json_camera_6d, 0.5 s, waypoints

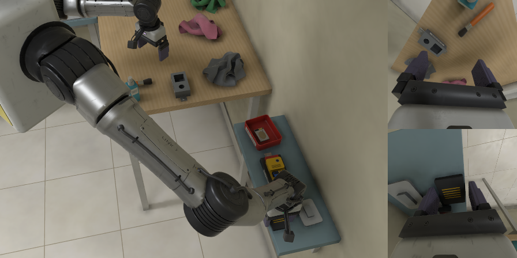R 248 261 1203, 2 61 79, -98 18 -12, 64. L -142 -277 1409, 2 61 79, -75 -52 41, 94. Base. Camera 1133, -2 -61 -79
{"right": {"position": [0.248, 0.261, 1.203], "rotation": [0.210, 0.774, -0.597, -0.977, 0.177, -0.115], "gripper": 0.064}, "left": {"position": [-0.142, -0.277, 1.409], "rotation": [-0.662, 0.601, -0.449, -0.750, -0.517, 0.413], "gripper": 0.094}, "base": [0.000, 0.000, 0.000]}

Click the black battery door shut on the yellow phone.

{"right": {"position": [0.248, 0.261, 1.205], "rotation": [0.210, 0.774, -0.598, -0.978, 0.178, -0.114], "gripper": 0.024}, "left": {"position": [-0.142, -0.277, 1.409], "rotation": [-0.662, 0.601, -0.449, -0.750, -0.517, 0.413], "gripper": 0.094}, "base": [0.000, 0.000, 0.000]}
